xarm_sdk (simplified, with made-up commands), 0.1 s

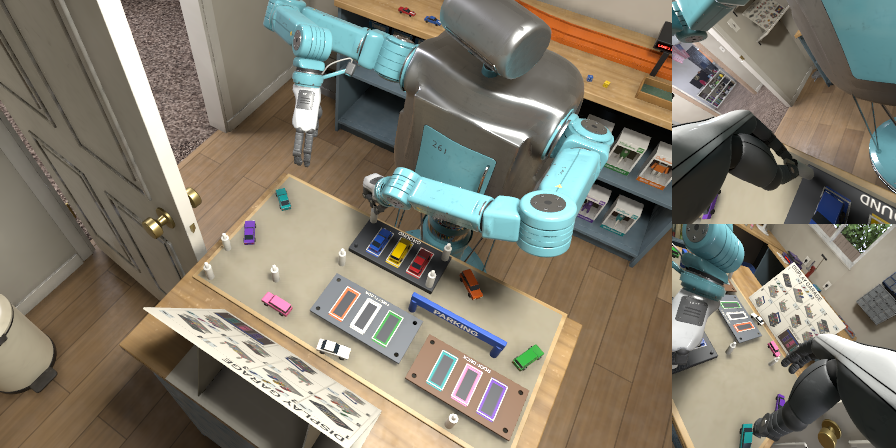R 403 -250 1110, 0 0 -100, 90 44 0, 80, tips 15 0 124, 21 94 125, 4 94 125. L 340 -94 949, -1 -1 -100, 41 91 -2, 0, tips 15 -38 124, 16 -58 124, 7 -44 66. Base. Camera 1009 279 1910, -48 -35 -81, -62 79 2
right.set_servo_cartesian([402.7, -249.6, 1110.4, -179.9, 0.0, 115.9])
right.set_gripper_position(704)
right.move_thumb(15.4, -0.4, 124.4)
right.move_index(21.3, 94.2, 125.3)
right.move_middle(3.9, 94.0, 125.4)
left.set_servo_cartesian([339.9, -93.9, 949.3, -179.0, -0.3, 155.5])
left.set_gripper_position(0)
left.move_thumb(15.1, -37.5, 123.7)
left.move_index(15.9, -58.3, 124.5)
left.move_middle(6.8, -43.7, 66.3)
base.move(0.0, 0.0, 0.0)

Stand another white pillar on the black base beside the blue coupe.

right.set_servo_cartesian([402.6, -249.9, 1110.2, -179.9, 0.0, 115.9])
right.set_gripper_position(706)
right.move_thumb(15.5, -0.9, 124.4)
right.move_index(21.3, 94.4, 125.3)
right.move_middle(4.0, 94.2, 125.4)
left.set_servo_cartesian([339.3, -94.0, 940.1, -179.1, -0.3, 155.5])
left.move_thumb(15.6, -41.0, 122.5)
left.move_index(16.7, -55.8, 123.4)
left.move_middle(6.7, -43.6, 66.6)
base.move(0.0, -0.1, 0.0)
